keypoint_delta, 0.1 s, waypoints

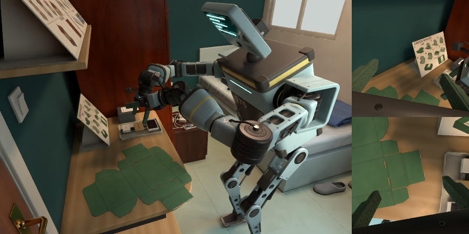R -209 556 1009, -28 94 -19, -57 0 82, 110. L -169 382 818, -87 32 37, 44 16 89, 110. Base. Camera 1517, -1 49 87, 100 3 0

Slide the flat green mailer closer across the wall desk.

R499500501502499500502501500 L509537472488534468556598444 B500500500
